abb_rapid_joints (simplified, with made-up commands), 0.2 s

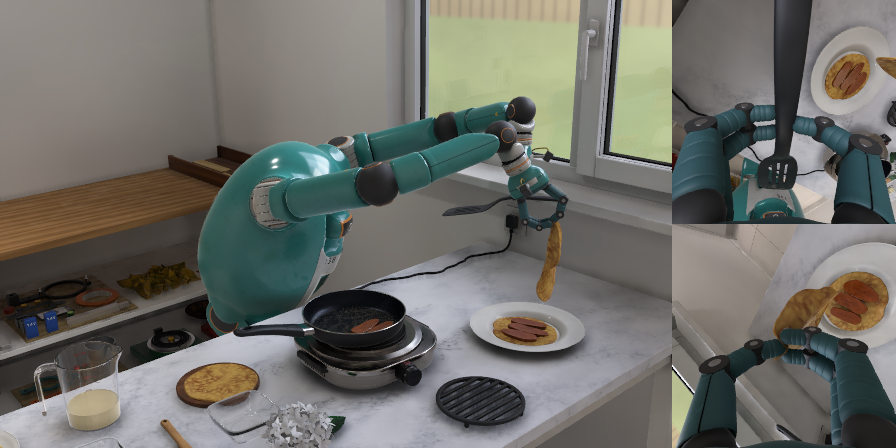R joints 126 53 -75 66 -96 78 35, 727 -147 1067, 52 7 -85, -85 -12 -52, 0, tips 0 -7 130, 12 5 132, -12 5 131. L joints 124 48 -67 63 -79 100 -32, 620 107 1038, 4 -15 -99, 22 -96 15, 13, tips 0 16 129, 12 -14 130, -12 -13 130. Torso joints 389. Base. Camera 870 -1899 1662, -34 88 -32, 94 35 -3
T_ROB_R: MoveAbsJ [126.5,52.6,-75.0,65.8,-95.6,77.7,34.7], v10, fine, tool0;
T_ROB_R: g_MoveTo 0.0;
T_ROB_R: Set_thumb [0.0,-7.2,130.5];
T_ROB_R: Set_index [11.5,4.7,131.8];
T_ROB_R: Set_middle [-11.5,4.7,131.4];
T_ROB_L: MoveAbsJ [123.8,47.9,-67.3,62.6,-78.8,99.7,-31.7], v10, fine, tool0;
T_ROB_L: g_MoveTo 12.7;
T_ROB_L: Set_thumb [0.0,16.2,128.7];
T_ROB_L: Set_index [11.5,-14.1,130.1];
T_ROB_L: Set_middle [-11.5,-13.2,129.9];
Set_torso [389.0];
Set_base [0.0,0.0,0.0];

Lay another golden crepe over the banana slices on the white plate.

T_ROB_R: MoveAbsJ [124.9,48.3,-75.4,59.7,-97.4,74.0,32.8], v200, fine, tool0;
T_ROB_R: Set_thumb [0.0,-0.5,126.2];
T_ROB_R: Set_index [11.5,-1.4,128.4];
T_ROB_R: Set_middle [-11.5,-0.8,128.5];
T_ROB_L: g_MoveTo 0.0;
T_ROB_L: Set_thumb [0.0,1.0,119.3];
T_ROB_L: Set_index [11.5,-2.0,124.3];
T_ROB_L: Set_middle [-11.5,-1.4,123.7];
Set_base [0.0,-0.1,0.0];
